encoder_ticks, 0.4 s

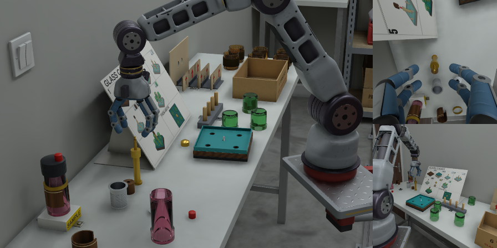R joints 4 27 83 0 70 -144, 906 -37 991, 0 0 -100, -77 64 0, 60, tips 18 -39 146, 18 37 147, -18 37 146, -18 -37 146. Torso joints 291. Base. Camera 1241 1463 1672, -28 -87 -40, -95 31 -2
2090,2350,2997,2051,2845,410,60,18,-39,146,18,37,147,-18,37,146,-18,-37,146,291,0,0,2048

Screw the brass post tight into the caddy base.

2091,2364,3029,2051,2799,409,35,18,-26,146,18,24,147,-18,25,147,-18,-25,147,291,0,0,2048
